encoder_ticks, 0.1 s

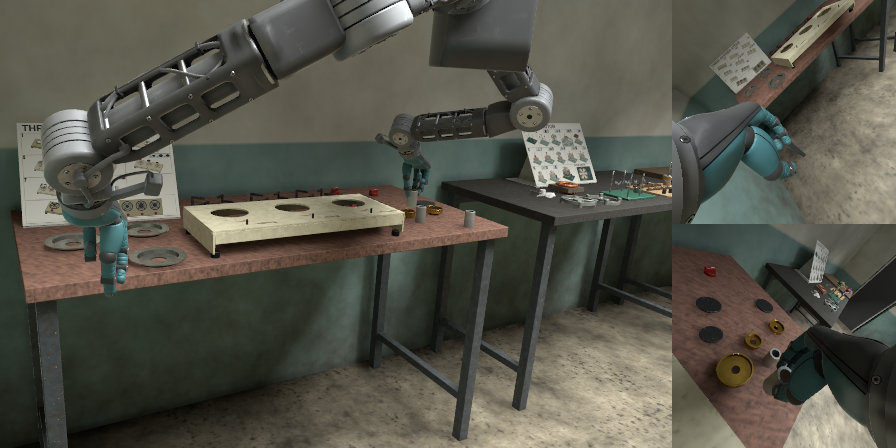R joints -46 15 25 118 -8 -89 109, 123 -540 115, 0 0 -100, -49 -87 0, 25, tips 15 27 124, 23 66 125, 6 68 125, -10 40 60. L joints 46 70 -75 60 135 -59 -100, 464 538 178, -1 0 -100, -42 91 0, 27, tips 15 -26 125, 24 -68 125, 6 -68 125, -10 -40 66. Torso joints 588. Base. Camera 30 1212 490, 17 -95 -27, -98 -20 6
1521,2214,2333,3392,1962,1031,3286,25,15,27,124,23,66,125,6,68,125,-10,40,60,2569,2845,1195,2729,3579,1374,907,27,15,-26,125,24,-68,125,6,-68,125,-10,-40,66,588,0,0,2048

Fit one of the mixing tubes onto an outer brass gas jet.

1535,2237,2299,3454,1950,983,3248,9,16,43,120,22,59,123,5,60,122,-10,41,58,2569,2845,1195,2729,3579,1374,907,27,15,-26,125,24,-68,125,6,-68,125,-10,-40,66,588,0,0,2048
